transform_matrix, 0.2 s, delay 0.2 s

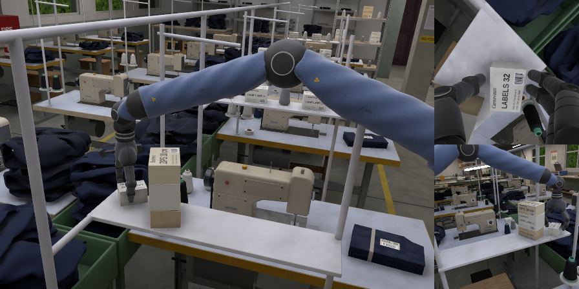R 714 -1015 48, 0 0 -100, -10 -99 0, 78, tips 0 -51 177, 15 49 178, -15 49 178. Camera 996 72 670, -45 -81 -38, -88 47 5
matrix: 0.995 -0.101 -0.001 0.714 -0.101 -0.995 -0.003 -1.015 0.000 0.003 -1.000 0.048; gripper: 0.078; thumb: 0.000 -0.051 0.177; index: 0.015 0.049 0.178; middle: -0.015 0.049 0.178

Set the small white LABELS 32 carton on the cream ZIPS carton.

matrix: 0.995 -0.102 0.002 0.713 -0.102 -0.995 -0.003 -1.015 0.002 0.002 -1.000 0.037; middle: -0.015 0.050 0.178
